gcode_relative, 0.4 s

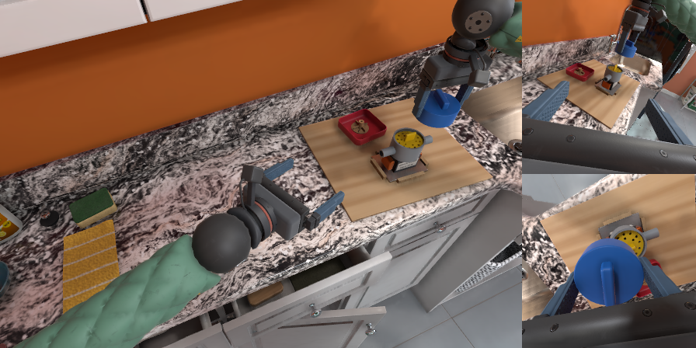R 451 -674 1103, 0 -1 -100, 60 80 -1, 83. L 532 -324 1111, -7 -98 -18, -100 6 5, 110. Camera 331 -14 1584, 46 -43 -77, -73 -68 -6

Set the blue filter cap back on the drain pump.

T1 G91 G1 X16.6 Y25.6 Z-32.3 A0.0 B0.3 C8.7 S74.0
T2 G91 G1 X0.0 Y0.0 Z0.2
